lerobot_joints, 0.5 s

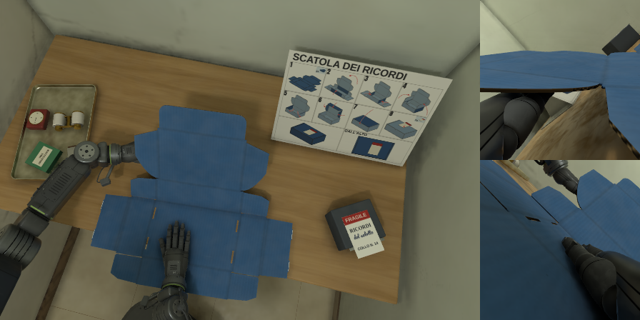R joints 20 14 -64 98 -11 -43 42, 446 107 735, 32 24 -92, 73 55 40, 27, tips 47 87 62, 22 122 79, 3 131 83, -15 124 80, -34 104 71. L joints 35 38 -24 53 119 -52 -86, 635 308 808, 41 -42 -81, -57 58 -59, 24, tips 45 -88 63, 22 -120 81, 3 -129 86, -15 -122 82, -34 -103 72. Torso joints 682. Base. Camera 502 -102 1769, 27 20 -94, 57 -82 -1
{"right_j1.pos": 20.2, "right_j2.pos": 13.8, "right_j3.pos": -63.9, "right_j4.pos": 98.3, "right_j5.pos": -11.4, "right_j6.pos": -42.6, "right_j7.pos": 41.8, "right_grip.pos": 33, "right_thumb_x.pos": 46.7, "right_thumb_y.pos": 87.5, "right_thumb_z.pos": 62.3, "right_index_x.pos": 21.9, "right_index_y.pos": 122.3, "right_index_z.pos": 79.2, "right_middle_x.pos": 3.0, "right_middle_y.pos": 131.1, "right_middle_z.pos": 82.9, "right_ring_x.pos": -15.3, "right_ring_y.pos": 123.7, "right_ring_z.pos": 79.6, "right_little_x.pos": -33.7, "right_little_y.pos": 103.6, "right_little_z.pos": 70.7, "left_j1.pos": 34.9, "left_j2.pos": 38.4, "left_j3.pos": -23.9, "left_j4.pos": 53.2, "left_j5.pos": 119.0, "left_j6.pos": -51.9, "left_j7.pos": -86.2, "left_grip.pos": 30, "left_thumb_x.pos": 45.0, "left_thumb_y.pos": -87.8, "left_thumb_z.pos": 62.7, "left_index_x.pos": 22.4, "left_index_y.pos": -120.5, "left_index_z.pos": 81.2, "left_middle_x.pos": 3.2, "left_middle_y.pos": -128.6, "left_middle_z.pos": 85.8, "left_ring_x.pos": -14.6, "left_ring_y.pos": -121.5, "left_ring_z.pos": 82.2, "left_little_x.pos": -33.7, "left_little_y.pos": -103.0, "left_little_z.pos": 71.8, "t1.pos": 681.6, "forward.pos": 0.0, "left.pos": 0.0, "turn_left.pos": 0.0}

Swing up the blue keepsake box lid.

{"right_j1.pos": 20.9, "right_j2.pos": 13.8, "right_j3.pos": -64.6, "right_j4.pos": 97.4, "right_j5.pos": -9.6, "right_j6.pos": -43.5, "right_j7.pos": 41.1, "right_grip.pos": 14, "right_thumb_x.pos": 46.1, "right_thumb_y.pos": 86.7, "right_thumb_z.pos": 63.3, "right_index_x.pos": 24.2, "right_index_y.pos": 115.3, "right_index_z.pos": 87.3, "right_middle_x.pos": 5.6, "right_middle_y.pos": 122.6, "right_middle_z.pos": 92.0, "right_ring_x.pos": -13.2, "right_ring_y.pos": 119.1, "right_ring_z.pos": 84.7, "right_little_x.pos": -33.6, "right_little_y.pos": 102.9, "right_little_z.pos": 70.9, "left_j1.pos": 32.8, "left_j2.pos": 45.8, "left_j3.pos": -30.5, "left_j4.pos": 70.4, "left_j5.pos": 112.2, "left_j6.pos": -49.3, "left_j7.pos": -71.1, "left_grip.pos": 30, "left_thumb_x.pos": 48.5, "left_thumb_y.pos": -87.8, "left_thumb_z.pos": 60.7, "left_index_x.pos": 22.3, "left_index_y.pos": -120.3, "left_index_z.pos": 81.3, "left_middle_x.pos": 3.3, "left_middle_y.pos": -127.9, "left_middle_z.pos": 86.5, "left_ring_x.pos": -14.8, "left_ring_y.pos": -121.3, "left_ring_z.pos": 82.2, "left_little_x.pos": -33.7, "left_little_y.pos": -102.3, "left_little_z.pos": 71.9, "t1.pos": 681.4, "forward.pos": 0.0, "left.pos": 0.1, "turn_left.pos": 0.0}
